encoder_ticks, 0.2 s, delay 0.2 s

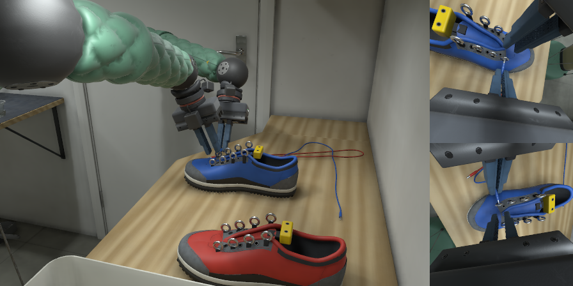R joints 103 6 -106 99 79 -71 13, 719 238 96, 35 6 -94, 93 -12 34, 14. L joints 89 63 -96 105 -63 66 -63, 736 298 74, -7 -55 -83, -99 11 0, 4. Torso joints 552. Base. Camera 863 -610 467, -15 91 -38, 99 15 -1
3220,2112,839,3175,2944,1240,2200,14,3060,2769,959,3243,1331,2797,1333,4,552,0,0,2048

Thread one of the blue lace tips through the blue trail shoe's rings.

3208,2102,834,3159,2934,1246,2197,14,3059,2760,961,3251,1324,2790,1349,0,552,0,0,2048
